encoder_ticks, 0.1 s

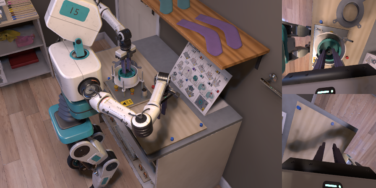R joints 107 73 -100 119 -83 93 -62, 380 -330 946, 0 0 -100, -95 -31 0, 33. L joints 121 27 -111 115 -67 75 7, 369 83 968, 0 0 -100, 95 31 0, 28. Torso joints 334. Base. Camera -227 -1247 2142, 34 64 -69, 89 -46 0
3263,2874,910,3400,1105,3104,1340,33,3423,2357,791,3353,1289,2899,2132,28,334,0,0,2048

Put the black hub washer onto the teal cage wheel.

3262,2874,910,3400,1105,3104,1340,33,3421,2358,789,3353,1285,2896,2132,0,334,0,0,2048
